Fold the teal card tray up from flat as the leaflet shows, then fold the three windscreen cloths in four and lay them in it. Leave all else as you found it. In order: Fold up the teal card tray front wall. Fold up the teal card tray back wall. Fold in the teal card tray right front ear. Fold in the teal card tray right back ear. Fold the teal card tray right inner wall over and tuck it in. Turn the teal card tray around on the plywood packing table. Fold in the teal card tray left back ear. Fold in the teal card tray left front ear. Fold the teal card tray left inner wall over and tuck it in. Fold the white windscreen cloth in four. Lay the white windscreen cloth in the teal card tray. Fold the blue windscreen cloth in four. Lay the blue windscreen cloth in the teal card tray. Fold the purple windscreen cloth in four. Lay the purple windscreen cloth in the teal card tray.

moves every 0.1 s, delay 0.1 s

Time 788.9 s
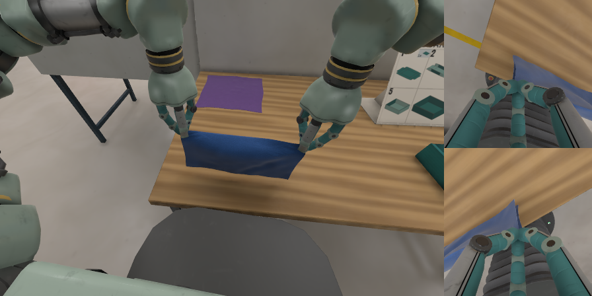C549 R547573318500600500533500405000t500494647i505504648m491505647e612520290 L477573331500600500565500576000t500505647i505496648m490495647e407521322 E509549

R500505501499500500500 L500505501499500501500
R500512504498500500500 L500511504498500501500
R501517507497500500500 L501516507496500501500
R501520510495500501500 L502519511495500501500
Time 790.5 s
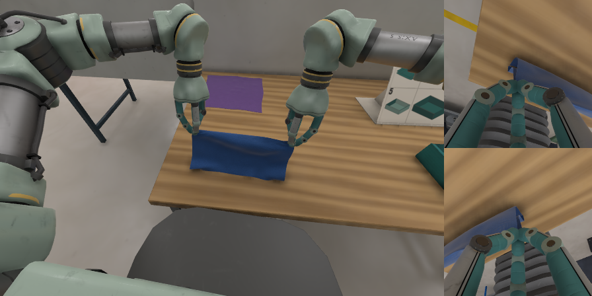C549 R550590335496597476535479409000t500494647i505504648m491505647e602531300 L479590347496597476564521574000t500505647i505496648m490495647e421531326 E509549

R504517521494500501500 L504517521494500501500
R504518520494500501500 L504518520494500501500
R504519519494500501500 L503519519494500501500
R503520519494500501500 L503519519494500501500
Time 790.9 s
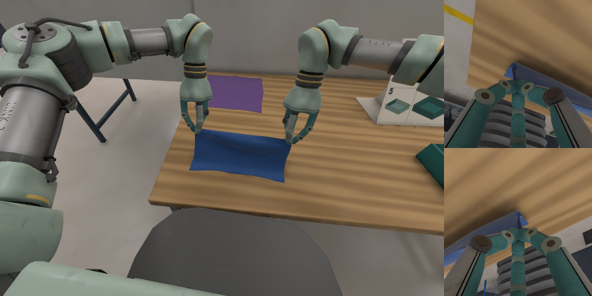C549 R551595342495595469535473410000t500494647i505504648m491505647e597534304 L480596353495595469563527572000t500505647i505496648m490495647e428534329 E509549

R503520519495500501500 L503520519495500501500
R502520518495500501500 L503521517495500501500
R503521516495500501500 L503521516495500501500
R503521515 L503522515496500501500
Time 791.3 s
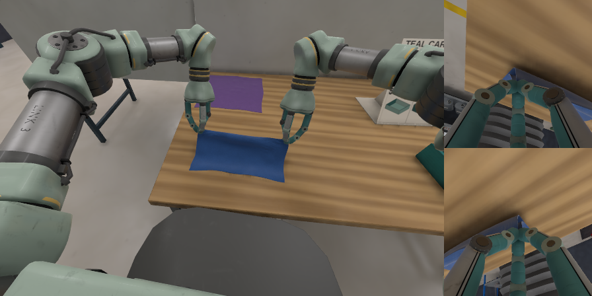C549 R552602347494593463535467412000t500494647i505504648m491506647e590538308 L481602359494593463563532570000t500505647i505496648m490495647e436539331 E509549

R502523513497500500500 L503522514497500501500
R502523512498500500500 L502522512498500500500
R502522510498500500500 L501522510
R502518507 L501519507499500500500
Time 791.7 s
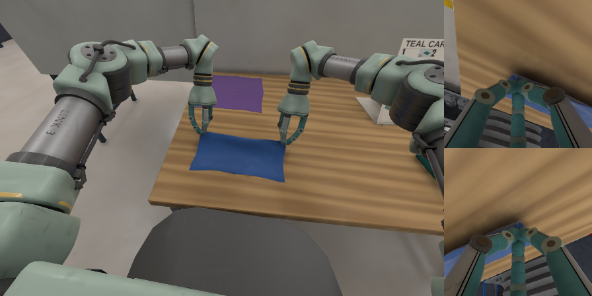C549 R553609352493591460535464413000t500494647i505504648m491506647e584544311 L482609364493591459563536569000t500505647i505496648m490495647e443544332 E509549

R501513504 L500514504
R500508502 L500508501
R500504500500500500500
hold
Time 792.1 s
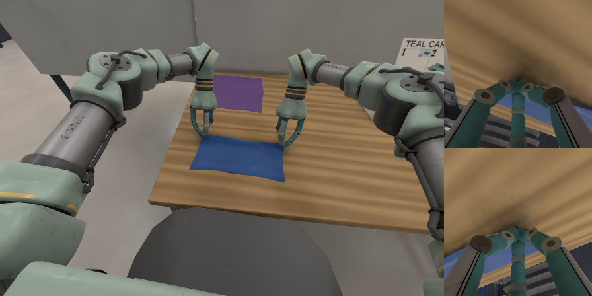C549 R553613354493591459535464414000t500494647i505504648m491506647e582546312 L482613365493591459563536569000t500505647i505496648m490495647e446547332 E509549

hold
L500499498
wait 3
R500498497
L500499497
R500498497
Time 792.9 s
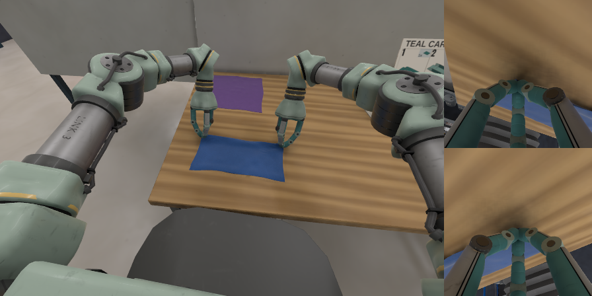C549 R553614354493591459535463414000t500494647i505504648m491506647e581546312 L482614366493591459563536569000t500505647i505496648m490495647e446547332 E509549

hold
hold
R500500498499500500500 L499499498499500500500
R500501498 L499500498
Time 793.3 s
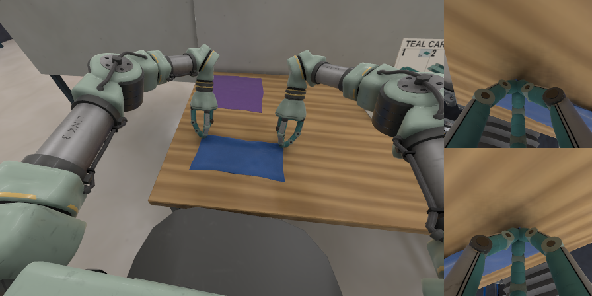C549 R553614354493591459535463414000t500494647i505504648m491506647e582546312 L482614365493591459563536569000t500505647i505496648m490495647e446547332 E509549

R500503499498500500500 L500502499498500500500
R500504500498500501500 L500504500498500500500
R500504502497500501500 L500504502497500501500
R500503503 L500503503497500501500
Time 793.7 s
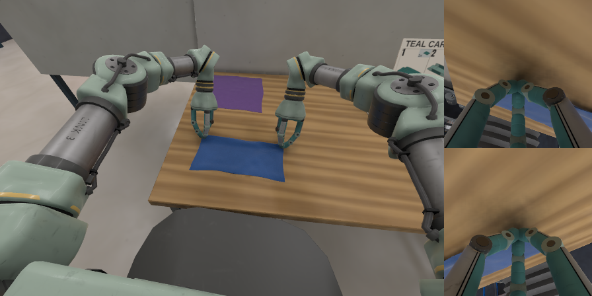C549 R553615354492590457535462415000t500494647i505504648m491506647e579548313 L482615366493590457563538568000t500505647i505496648m490495647e449548332 E509549

R500502504498500500500 L500502504
R501501504 L501502504
R501500504499500500500 L501501504499500500500
R501500504499500500500 L501500504
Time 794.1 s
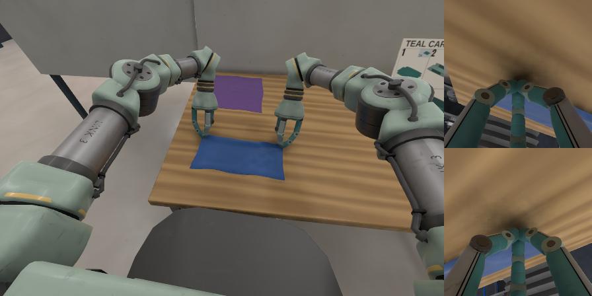C549 R553616356492589455536460415000t500494647i505504648m491506647e574550314 L482616368492589455562540567000t500505647i505496648m490495647e455551332 E509549

R501500503 L501499503
R501500502
R500499500 L500499499
hold
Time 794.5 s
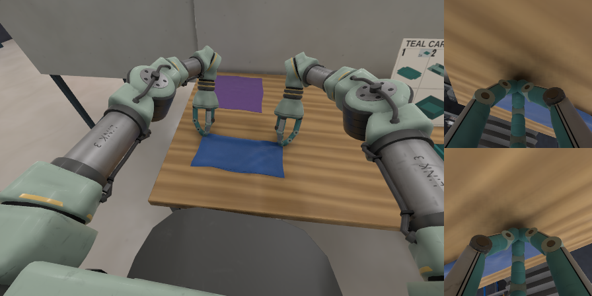C549 R554616358492588454536459416000t500494647i505504648m491506647e570552315 L483616370492589454563540567000t500505647i505496648m490495647e461553331 E509549

hold
hold
hold
hold
hold
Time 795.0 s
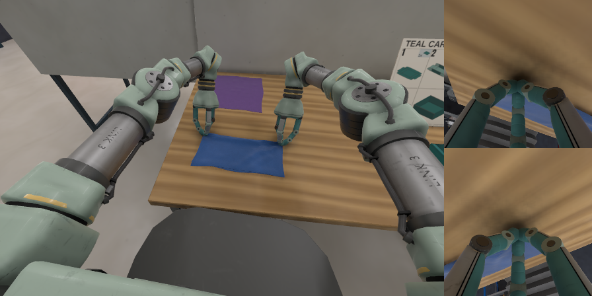C549 R554616358492588454536459416000t500494647i505504648m491506647e569552316 L483616370492589454562540567000t500505647i505496648m490495647e463554331 E509549

Lt500480488i475515481m524513483
R500498495 Lt500486493i482512488m517510490
Lt500488494i485510490m515508492
R500498495
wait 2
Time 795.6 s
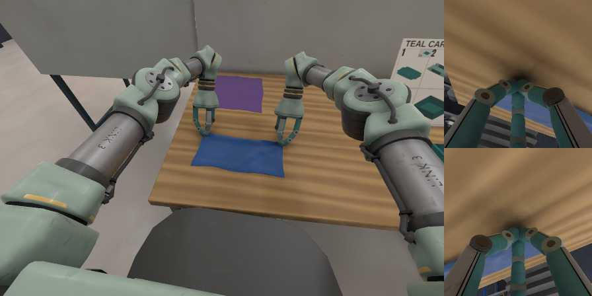C549 R554616358492589454536459416000t500494647i505504648m491506647e570551316 L483616370492589454562540567000t500505648i505496648m490494648e463554331 E509549

hold
Rt500520488i474484479m526485481 L499498495t500489494i485510490m514508492
R500498496t500511492i483489486m518489487 Lt500496496i492506494m509505495
R500496495t500496497i501499495m503498495 L498496495t500507498i504499497m499499497
R500495495501500500500t500487499i512506498m493504499 L498495494501500500500t500514499i512494498m494496499
R499494495502500500500t500486500i513508499m491506500 L498494494502500500500t500513500i513493499m493494500
R499493495503500500500t500489501i513508501m491506501 L498493494t500509500m493495501
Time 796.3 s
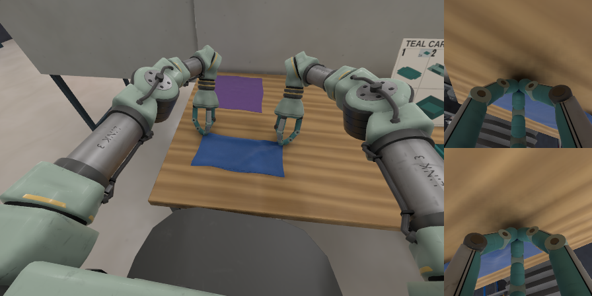C549 R554615357492589454536460416009t500486645i510505645m489506645e572550315 L483615370492589454562540567011t500515646i510494646m487493646e460552331 E509549

R499493495503500499500t500496501i506504501m496503501 L499493494503500499500i505497500m497498500
R499493495503500499500i501501501 L499493495503500499500i501499500
R500495496503500499500 L499494495503500499500
R500496497 Lt500499500
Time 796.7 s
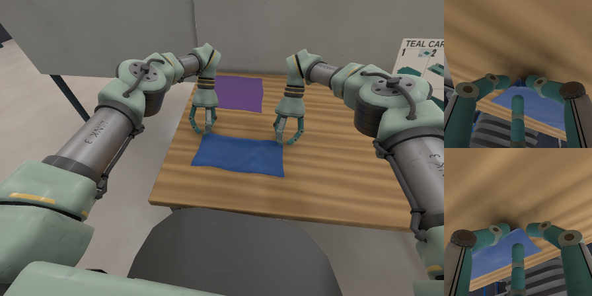C549 R553614357493590457535462415025t500479647i518511646m482510647e576548314 L483614369493590457563538568024t500521646i517490646m483490646e455549332 E509549

R500497497 L499497497502500500500
hold
L500498497
hold
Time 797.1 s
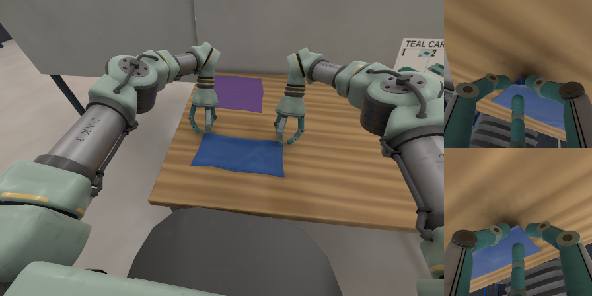C549 R554613357493591458535463414025t500480647i517510647m482510647e577547314 L483613369493591458563536569024t500520646i517490646m483490646e453548332 E509549

hold
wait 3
R500499498 L499499497
R500499499
hold
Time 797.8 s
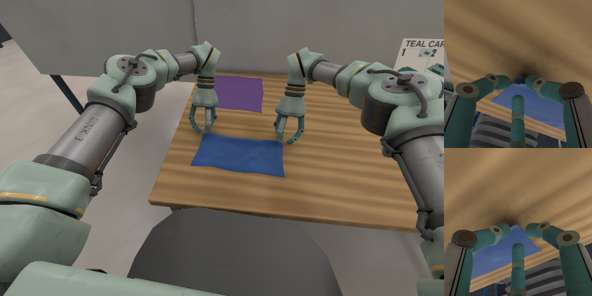C549 R554613357493591458535463414025t500480647i517510647m482510647e577547314 L483613369493591459563536569024t500520646i517490646m483490646e453548332 E509549

hold
hold
hold
R500494496502500500500 L499494495502500500500
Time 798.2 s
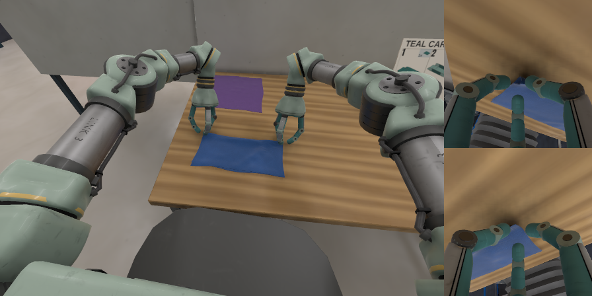C549 R554613357493591458535463414025t500480647i517510647m482510647e576547314 L483613369493591459563536569024t500520646i517490646m483490646e453548332 E509549

R500488495505500499500 L498488494504500499500
R500478493510500498500 L498477492510500498500
R499470491515501497500 L498469490514501497500
R498468488516504497500 L499467490516504496500
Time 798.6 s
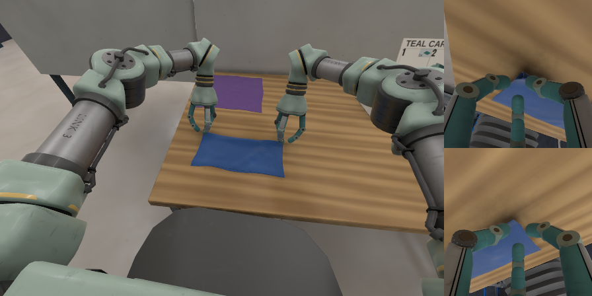C549 R554609356495594465535469412025t500480647i517510647m482510647e583542311 L482609368494594465563531571024t500520646i517490646m483490646e444543331 E509549

R496470486516508497500 L501470491516508496500
R493476483513513497500 L504476494513512495500
R489480480511516496500 L507481496511516495500
R485484477509519496500 L510484496509519495500
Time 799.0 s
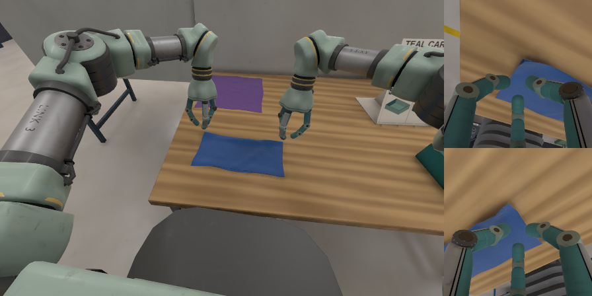C549 R552601353495598480524482405025t500480647i517510647m483510647e595536306 L483601367495598480571517568024t500520646i517490646m483490646e434536330 E509549

R482485476508519496500 L513486496508519496500
R486489481506515498500 L510490496506515497500
R491493487
hold
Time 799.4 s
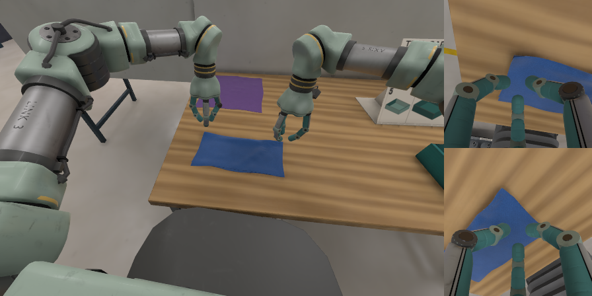C549 R548598347496599488508489401025t500480647i517510647m482510647e599535303 L486598366496599488582510556024t500520646i517490646m483490646e433533329 E509549

hold
L500498499
R500499499
hold
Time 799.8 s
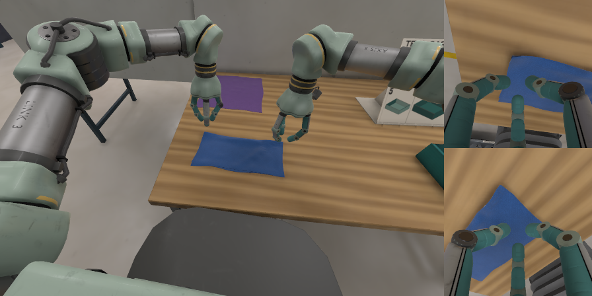C549 R547598347496599488507489401025t500480647i517510647m482510647e599535303 L486598366496599488583510555024t500520646i517490646m483490646e433533329 E509549

hold
R500499500 L500499499
L500499500
R500499500500500499500
R500499500
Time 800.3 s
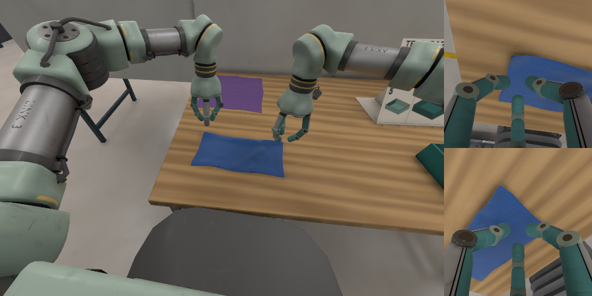C549 R548598347496599488506489401025t500480647i517510647m483510647e599535303 L487598366496599488583509555024t500520646i517490646m483490646e433533329 E509549

hold
hold
hold
R497498496501502500500t500496500i504502500m496502500 L502498499501502500500t500505500i504498500m495498500
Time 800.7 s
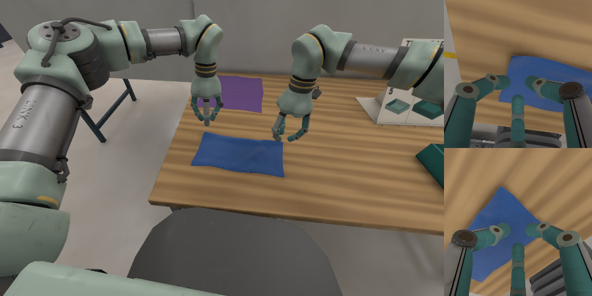C549 R548598347496599488506489401025t500480647i517510647m482510647e599535303 L487598366496599488583510555024t500520646i517490646m483490646e433533329 E509549

R494497493502505499500t500488500i511506500m489506500 L504497498502505499500t500514500i511494500m488493500
R488495487504509499500t500483500i516509500m485509500 L508495497504509498500t500518500i516491500m484491500
R484494482505513498500t500486500i513507500 L511493496505513497500i513493500
R480493478507517497500 L514493495506517497500
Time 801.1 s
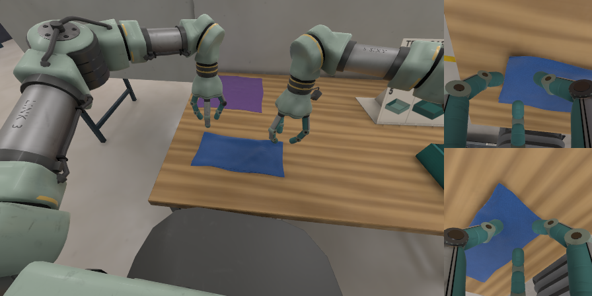C549 R545597345497600491499491400055t500464647i530518647m470518647e600534303 L488597366497600491587507549055t500536646i530482646m469482646e433533329 E509549

R478494477507519496500 L516494496507519497500
R478495479507520497500 L518496495506520497500
R478497482505521498500m499500500 L518497496505521497500
R479498484503521499500 L518498497503521498500
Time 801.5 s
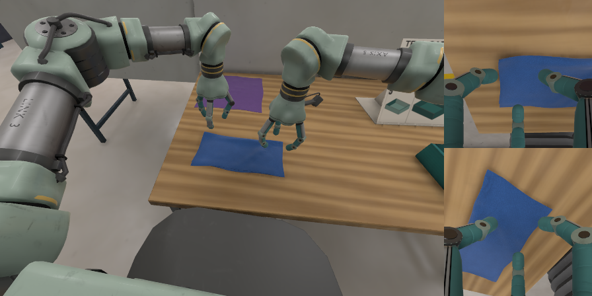C549 R539596339499600499479499402061t500461647i533519647m467520647e599534303 L493596366499600498595502531061t500538646i533481646m466481646e434532329 E509549

R479500485501522499500 L518499497502522499500
R480501485500522500500 L519500498501522499500
R480502485500522500500 L519501498500522500500
R481502486500522500500 L519502499500522500500
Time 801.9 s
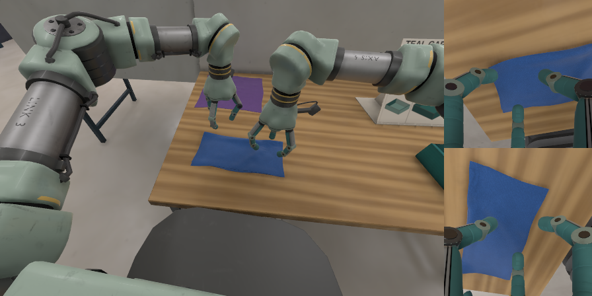C549 R533596335500600500458500409061t500461647i533519647m467519647e597535305 L499596365500600500600500509061t500538646i533481646m466481646e438531329 E509549

R481502486500522500500 L519503499500522500500
R481503487500522500500 L519504499500522500500
R481504488500522500500 L519505499500522500500
R482506489500522500500 L519506499500522500500
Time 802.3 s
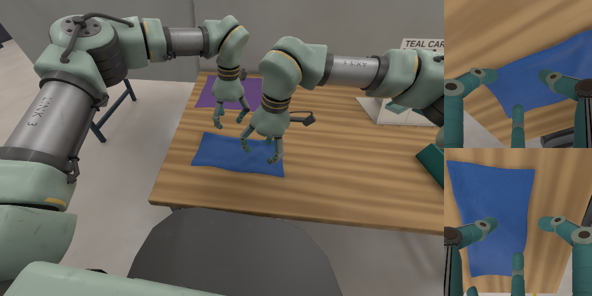C549 R527597331500600500438500421061t500461647i533519647m467519647e593537307 L505597366500600500599500486061t500538646i533481646m466481646e444532330 E509549

R483506489500523500500 L519506499500522500500
R483507490500522500500e488517508 L518507499500522500500
R483508492500522500500 L518507499500522499500
R483509493500522500500 L517508499500522499500
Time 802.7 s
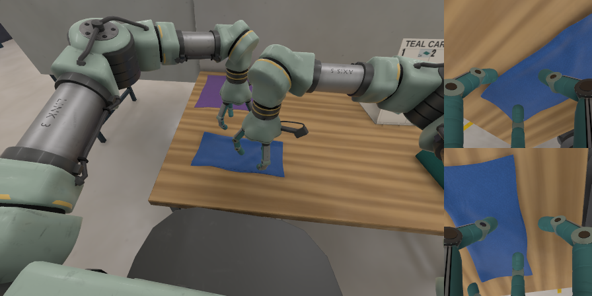C549 R522600328500600500422500438061t500461647i533519647m467519647e589541309 L511600366499600500593500463061t500538646i533481646m466481646e450533330 E509549

R484509495500522500500 L517509499500522499500
R485510496500522500500 L515510498501522500500
R485512498500520500500 L515512497501521500500
R487518500500515500500 L513518496501515500500
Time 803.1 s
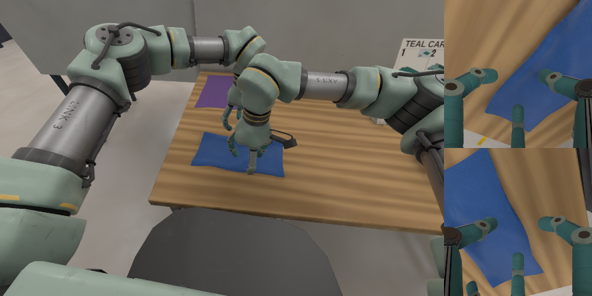C549 R518603327500600500410500457061t500461647i533519647m467519647e585546311 L516603365500600500582500443061t500538646i533481646m466481646e455535330 E509549

R487523502 L512523496
R490524502 L509524495
R493520502 L506520496500501500500
R496512501 L503512497
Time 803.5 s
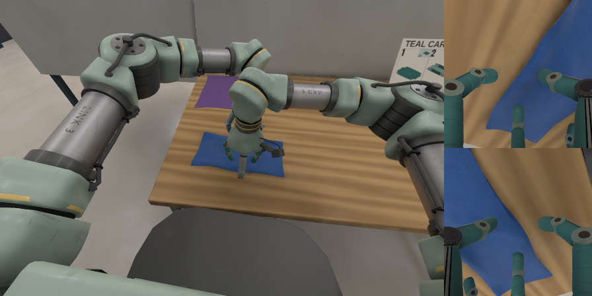C549 R514610328500600500407500464061t500461647i533519647m467519647e582551313 L519610365500600500578500437061t500538646i533481646m466481646e458539331 E509549

L502506497
hold
hold
hold
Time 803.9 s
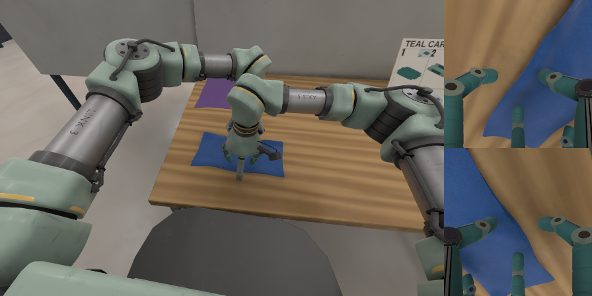C549 R514612328500600500407500464061t500461647i533519647m467519647e582552313 L519612364500600500578500437061t500538646i533481646m466481646e458540331 E509549

hold
R500500498 L499499499
R499502498 L499500500
R499504497 L499503500
R499506497 L499506501
R499508497 L500508501
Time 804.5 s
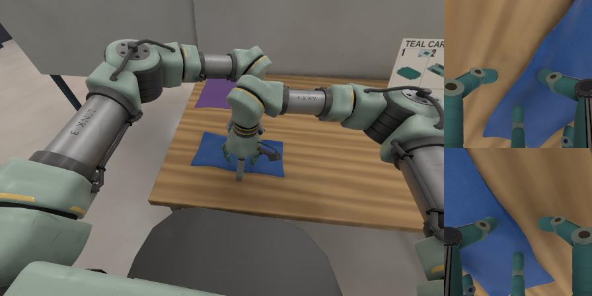C549 R514612328500600500407500464061t500461647i533519647m467519647e582553313 L519612365500600500578500437061t500538646i533481646m466481646e458541331 E509549

R499509497 L500509500
R500509498 L500509500
R500508499 L499508499
R500507499 L499507499
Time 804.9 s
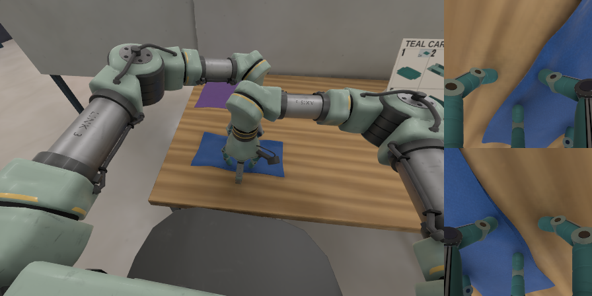C549 R513615327500600500407500464061t500461647i533519647m467519647e582555313 L519615365500600500578500437061t500538646i533481646m466481646e459543331 E509549

R500505499 L499505499
hold
hold
Lm500500501
